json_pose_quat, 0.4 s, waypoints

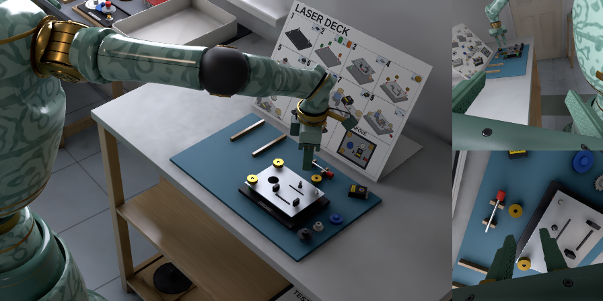R 277 -683 91, 1 1 -100, -98 -18 -1, 33. L 392 42 256, -40 -89 -22, -80 45 -39, 110. Base. Camera -965 -903 1195, 72 24 -65, 32 -95 0
{"right": {"position": [0.277, -0.683, 0.091], "rotation": [0.005, -0.767, 0.641, 0.001], "gripper": 0.033}, "left": {"position": [0.392, 0.042, 0.256], "rotation": [0.444, 0.283, -0.727, 0.441], "gripper": 0.110}, "base": [0.000, 0.000, 0.000]}

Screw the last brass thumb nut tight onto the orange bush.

{"right": {"position": [0.292, -0.707, 0.071], "rotation": [0.001, -0.906, 0.423, -0.002]}}
